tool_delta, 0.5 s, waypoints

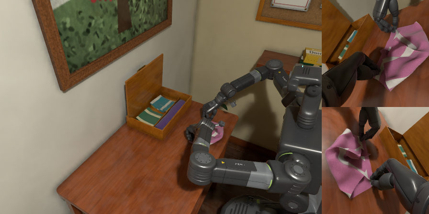R 296 964 1085, 0 100 0, -96 0 -28, 0, tips 13 36 125, 23 47 124, 4 50 126, -12 45 120, -28 49 109. L 200 964 926, 0 100 0, 29 0 -96, 0, tips 15 -45 125, 23 -51 126, 4 -47 125, -13 -47 122, -28 -49 109. Camera 982, 0 62 78, 100 0 0

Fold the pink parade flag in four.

R501500480t505525490i496490495m501493496r500500500l500501500 L500502481t500502500i498501500m500497500r500496500l500496500
